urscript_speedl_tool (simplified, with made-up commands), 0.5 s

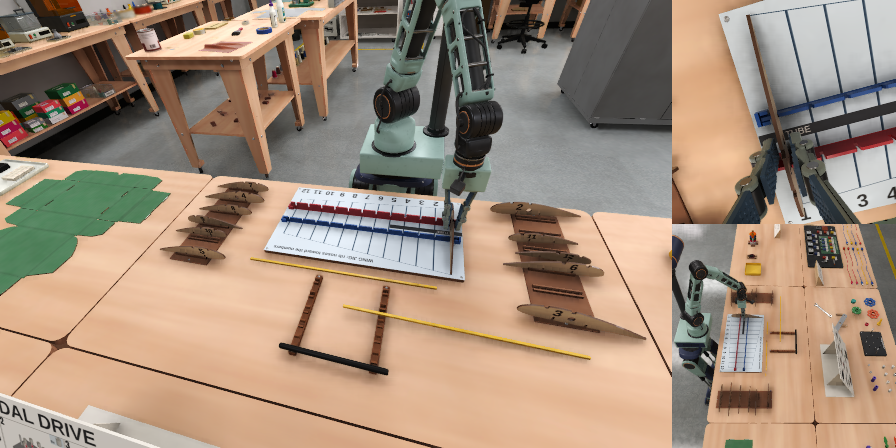R 269 570 601, 0 100 1, -97 0 25, 17. Base. Camera 611, -5 68 73, 100 7 0

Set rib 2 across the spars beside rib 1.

speedl(in_tool([0.000, -0.001, -0.029, 0.00, 0.00, 0.00]), a=5)
rq_move(220)
set_base([0.000, 0.000, 0.000])
